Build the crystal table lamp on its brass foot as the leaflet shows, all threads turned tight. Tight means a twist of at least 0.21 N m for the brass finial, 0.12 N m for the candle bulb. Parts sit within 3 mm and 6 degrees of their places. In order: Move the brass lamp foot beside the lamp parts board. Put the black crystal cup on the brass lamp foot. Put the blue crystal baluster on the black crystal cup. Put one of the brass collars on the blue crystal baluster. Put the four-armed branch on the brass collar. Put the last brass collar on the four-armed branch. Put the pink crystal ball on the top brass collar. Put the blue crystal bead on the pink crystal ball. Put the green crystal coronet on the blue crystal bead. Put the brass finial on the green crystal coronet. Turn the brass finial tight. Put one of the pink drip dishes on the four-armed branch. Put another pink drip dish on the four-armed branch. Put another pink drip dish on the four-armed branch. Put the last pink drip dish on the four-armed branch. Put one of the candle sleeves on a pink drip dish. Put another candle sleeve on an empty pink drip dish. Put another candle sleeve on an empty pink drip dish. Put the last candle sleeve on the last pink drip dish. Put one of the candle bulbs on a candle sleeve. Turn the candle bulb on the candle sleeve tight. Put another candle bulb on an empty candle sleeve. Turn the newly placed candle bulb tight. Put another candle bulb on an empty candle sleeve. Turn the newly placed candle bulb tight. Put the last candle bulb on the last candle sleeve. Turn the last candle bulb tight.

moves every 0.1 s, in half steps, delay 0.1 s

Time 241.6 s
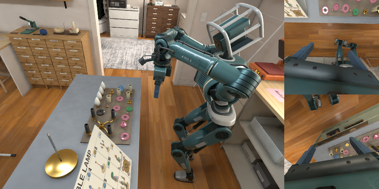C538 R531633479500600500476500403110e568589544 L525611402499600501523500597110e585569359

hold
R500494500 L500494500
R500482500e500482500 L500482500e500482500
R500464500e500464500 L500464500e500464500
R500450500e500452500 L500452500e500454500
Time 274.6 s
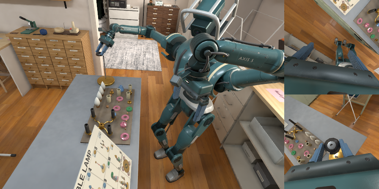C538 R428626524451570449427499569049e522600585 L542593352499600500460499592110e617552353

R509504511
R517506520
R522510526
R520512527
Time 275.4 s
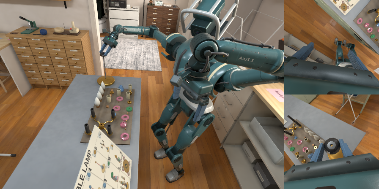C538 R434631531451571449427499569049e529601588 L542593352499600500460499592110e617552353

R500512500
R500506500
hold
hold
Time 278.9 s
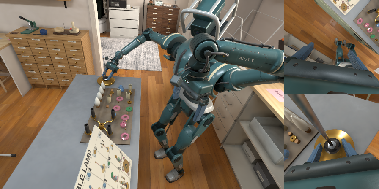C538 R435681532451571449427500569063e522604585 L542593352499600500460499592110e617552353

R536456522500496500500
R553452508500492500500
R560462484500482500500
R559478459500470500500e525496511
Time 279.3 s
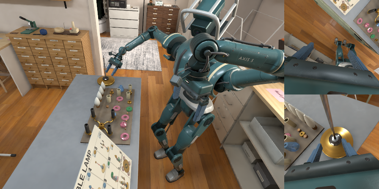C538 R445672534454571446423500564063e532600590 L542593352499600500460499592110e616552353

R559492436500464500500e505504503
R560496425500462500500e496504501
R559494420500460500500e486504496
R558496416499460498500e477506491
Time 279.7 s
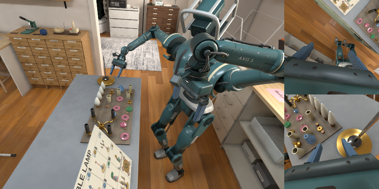C538 R457670519471571436409499541063e532601590 L542593352499600500460500592110e616552353

R550498417499462498500e469508487
R544498422500462500500
R536498431500466500500
R528498446500476500500
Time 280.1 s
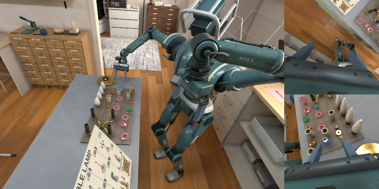C538 R468670501491571430401500513063e525603587 L542593352499600500460499592110e616552353

R520500458500484500500
R514500470500488500500
R507500481
R502500493
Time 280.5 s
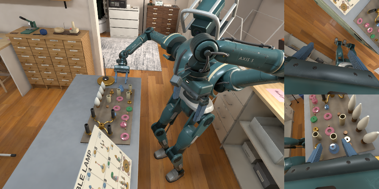C538 R470670496496571430400500506063e521604585 L542593352499600500460499592110e617552353

hold
hold
R498508501
R497520503
R498538501
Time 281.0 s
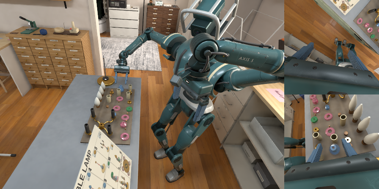C538 R470671496495571430400500506063e521604584 L542593352499600500460499592110e617552353

R498552501
R500554500
R500548500
R500536500
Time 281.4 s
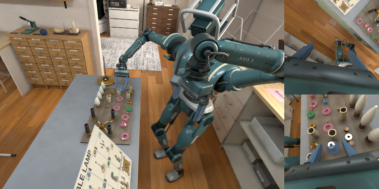C538 R470681496496571430400500506063e517607582 L542593352499600500460499592110e617552353

R500524500
R500512500
hold
hold
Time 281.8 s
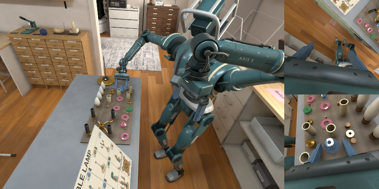C538 R470686496495571430400500506063e516608581 L542593352499600500460499592110e617552353

R500498500500500500460
R500498500500500500460
R500500500500500500460
R500500500500500500460
R498500501500500500490
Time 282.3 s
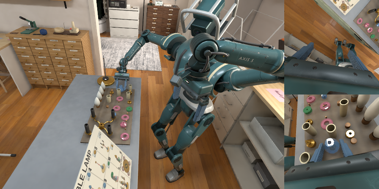C538 R470686496495571430400500506048e516608581 L542593352499600500460499592110e617552353

R500500500500500500490
R500500500500500500490
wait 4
R500492500
R500482500
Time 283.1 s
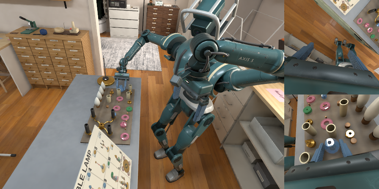C538 R470686496496571430400500506047e517607581 L542593352499600500460499592110e617552353

R497464500
R497448503
R489428509500504500500
R479414515500510500500
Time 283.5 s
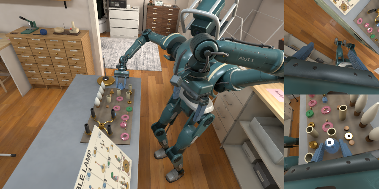C538 R469677496495571430400500507047e520605584 L542593352499600500460499592110e617552353

R464414525500518500500
R450420534500524500500
R441420539499528498500
R438418541498532501500
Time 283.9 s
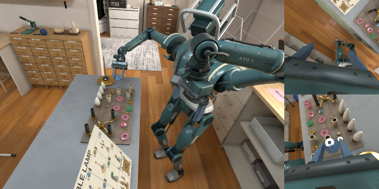C538 R461659502486571431402500521047e525602586 L542593352499600500460499592110e616552353

R435416544498534501500
R438418544500532500500
R436420545500532500500
R436422545500532500500
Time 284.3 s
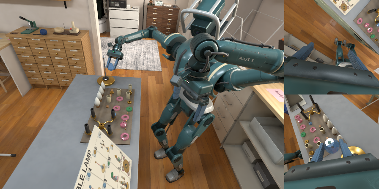C538 R447642511470571436410500543047e527601587 L542593352499600500460499592110e617552353

R438426544500530500500
R441432541500530500500
R450450534500526500500
R459464529501520502500
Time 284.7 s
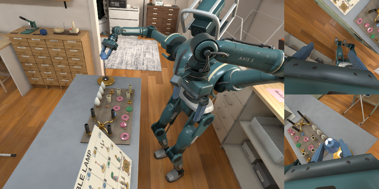C538 R434627520457571444421501562047e523600586 L542593352499600500460499592110e617552353

R470478520501514502500
R482490513498508501500
R492496506498504501500
hold
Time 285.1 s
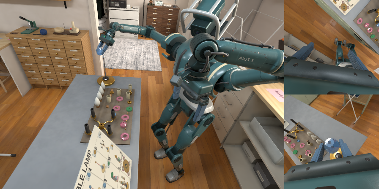C538 R429624524452571448427500568047e522600585 L542593352499600500460499592110e617552353

hold
hold
hold
R504500505
R508502509
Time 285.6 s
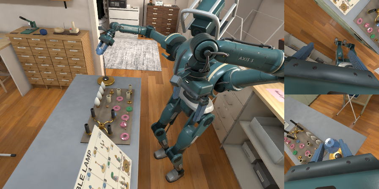C538 R429624525451571449427500569047e522600585 L542593352499600500460499592110e617552353

R514506520
R520510527
R520514527
R515514521
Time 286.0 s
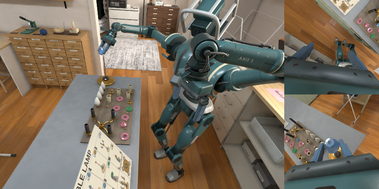C538 R433626530451571449427500569047e527600587 L542593352499600500460499592110e616552353

R507516512
R503516503
R500514500
R500510500
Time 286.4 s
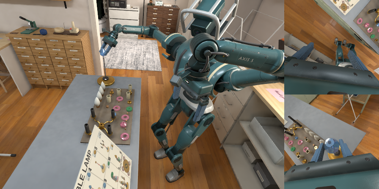C538 R433629531451571449427500569047e529600588 L542593352499600500460499592110e617552353

hold
hold
hold
R500506500
R500516500
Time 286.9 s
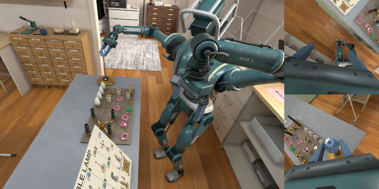C538 R433630531451571449427500569047e529600588 L542593352499600500460499592110e617552353

R500534500
R500548500
R500558500
R500562500
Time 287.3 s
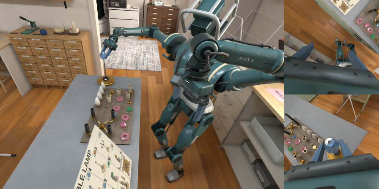C538 R434638531451571449427500569047e529600588 L542593352499600500460499592110e616552353

R500566500
R499566498
R499564498
R499566498
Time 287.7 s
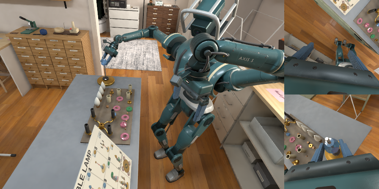C538 R434652531451571448427500569047e528601588 L542593352499600500460499592110e616552353

R499568498
R499566498
R499562498
R499558498
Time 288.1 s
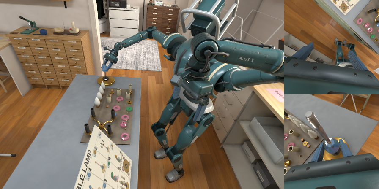C538 R434666531451571449427500569047e525602587 L542593352499600500460499592110e617552353

R499548498
R497536500
R499524498
R499516498
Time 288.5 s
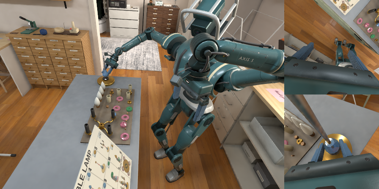C538 R434675531451571449427500569047e523604585 L542593352499600500460499592110e617552353

R499510498
hold
hold
hold
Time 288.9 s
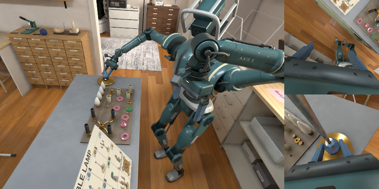C538 R434676531451571449427499569047e523604585 L542593352499600500460499592110e617552353

R499502498499500498510
hold
hold
R500498500
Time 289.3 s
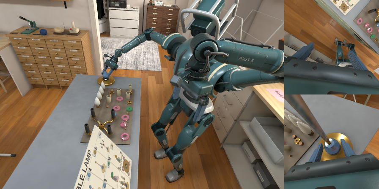C538 R434677531452571448427500569057e522604585 L542593352499600500460499592110e617552353

R501494502
R504488505
R508474509
R514458514
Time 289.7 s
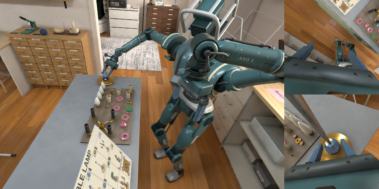C538 R434674532452571448427500569057e524603586 L542593352499600500460499592110e616552353

R524444516503498500500
R541434515503494500500
R556450498505486496494e546486521
R564482470509476492500
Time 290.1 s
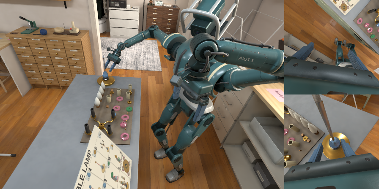C538 R442662534454572448424499565054e533599590 L542593352499600500460499592110e616552353

R561510439511470491496
R557524419512466490500
R543526405514466491495
R524528397513468494500
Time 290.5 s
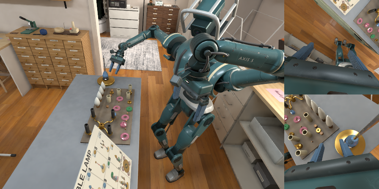C538 R454666519472579446411500546045e529601588 L542593352499600500460499592110e616552353

R507532396513470494500
R497534399513472494500
R493528413510478497500
R491524430506486498500
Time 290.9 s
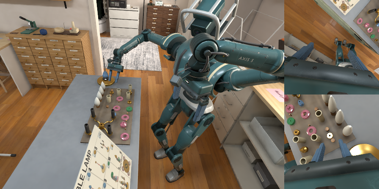C538 R454672498485585449404500528045e512607578 L542593352499600500460500592110e617552353

R492520450502492499500
R493514467502496499500
R496508483
hold
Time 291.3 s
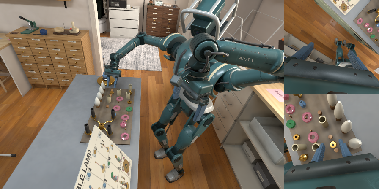C538 R453675490488586450403500524045e506610573 L542593352499600500460500592110e617552353

hold
hold
R500506500
R499516498
R499532498500498500500e495504494
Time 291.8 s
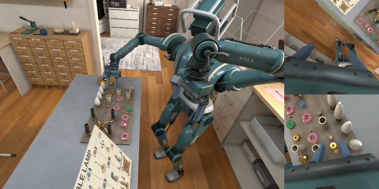C538 R453676490488586450403500524045e506611573 L542593352499600500460499592110e617552353

R500542500e495506494
R500542500e494510492
R500538500e495510494
R500528500
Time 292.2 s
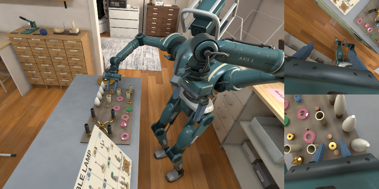C538 R453685489489586450403500523045e504613571 L542593352499600500460499592110e617552353

R500518500
R500510500
hold
hold
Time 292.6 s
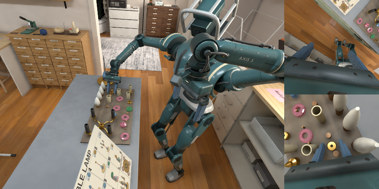C538 R452688490489586450403500523045e504613570 L542593352499600500460499592110e617552353

R500500500500500500460
R500500500500500500460
R500500500500500500460
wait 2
R500500500500500500460
R500500500500500500467
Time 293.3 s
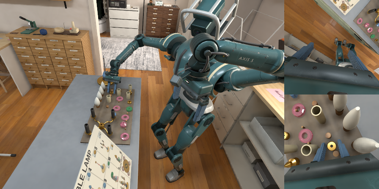C538 R453688489489586450403500523029e504613570 L542593352499600500460499592110e617552353

hold
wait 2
R500490500
R500480500
R500460500
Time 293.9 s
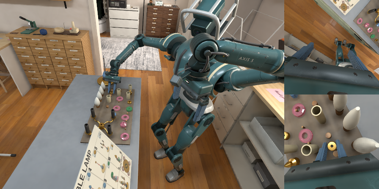C538 R452687490488586450403500523028e504613571 L542593352499600500460499592110e616552353

R500442503500502500500
R497424513500506500500
R494412524500510500500
R488412539500518500500
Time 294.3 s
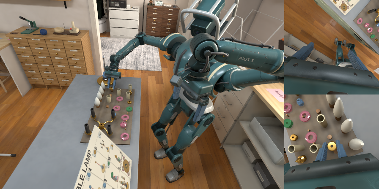C538 R452674491487586450403500526028e508608574 L542593352499600500460499592110e616552353

R484416552500524500500
R481418562500530500500
R480414566500534500500
R481414568500536500500
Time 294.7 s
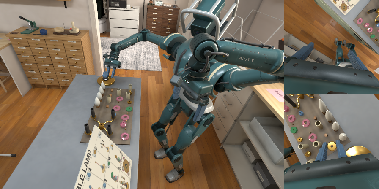C538 R449656502477586454410500544028e515603581 L542593352499600500460499592110e616552353

R479414572500538500500
R479416575500538500500
R477420576500536500500
R479432572500536500500
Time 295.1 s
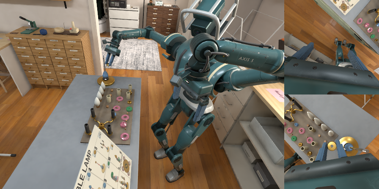C538 R444638518466586461425500566028e522600585 L542593352499600500460499592110e616552353

R480444566502536499500
R483460558502530499500
R486474548500522500500
R490488535500514500500
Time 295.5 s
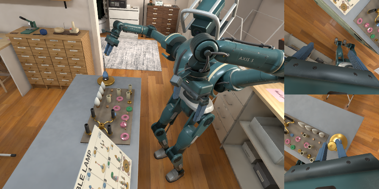C538 R440627531458586470442500582028e525600586 L542593352499600500460499592110e617552353

R492496522500510500500
R498500510
R500500503
hold
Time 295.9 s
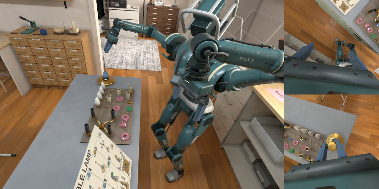C538 R439626535456586473448500585028e525600587 L542593352499600500460499592110e617552353

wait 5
R493504495
R485508489
R476512484
R471516480
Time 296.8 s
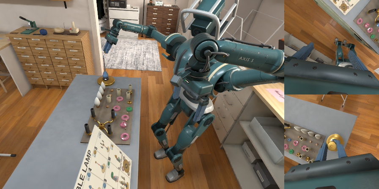C538 R437627534457586473447500585028e522600585 L542593352499600500460499592110e617552353

R477518485
R489520493
R497518500
R500516500
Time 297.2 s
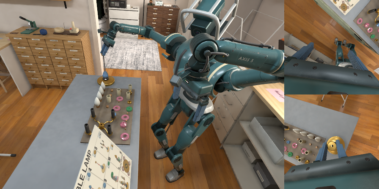C538 R433631531457586473447500585028e520601584 L542593352499600500460499592110e616552353

hold
hold
hold
R500506500
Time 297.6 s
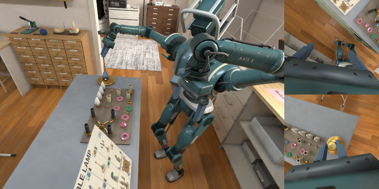C538 R433633531456586473447500585028e520601584 L542593352499600500460499592110e617552353

R500516500
R500536500
R500548500
R499560498
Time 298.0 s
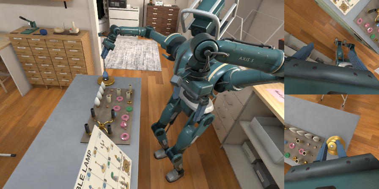C538 R433639531456586473447500585028e521601584 L542593352499600500460499592110e617552353

R499564498
R499566498
R499566498
R499564498
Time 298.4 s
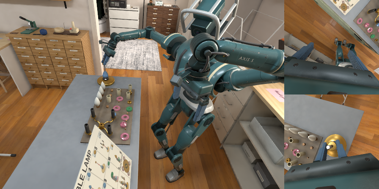C538 R433653531456586473447500585027e521602585 L542593352499600500460499592110e617552353

R500560500
R500548500
R500536500
R500522500
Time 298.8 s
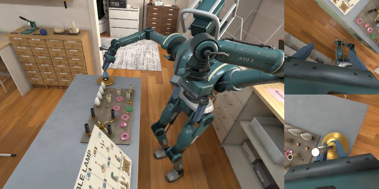C538 R433663531456586473447500585027e521603584 L542593352499600500460499592110e617552353

R500516500
R500508500
hold
hold
R500504500500500500512
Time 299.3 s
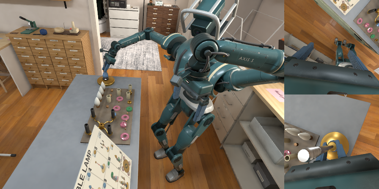C538 R433665531456586473447500585027e520603584 L542593352499600500460499592110e617552353

hold
hold
hold
R500498500
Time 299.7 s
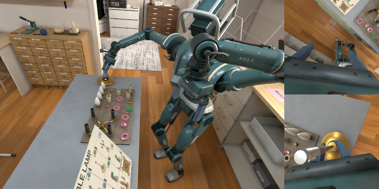C538 R433666531456586473447500585039e520604584 L542593352499600500460499592110e617552353

R504492502
R509482505
R516468510
R525456511
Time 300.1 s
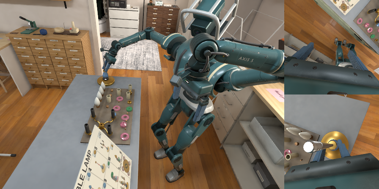C538 R435662532456586473447500585039e523602585 L542593352499600500460499592110e616552353

R538448505500494500500
R552450491500488500500
R558470467502476499500
R559492443500466497503
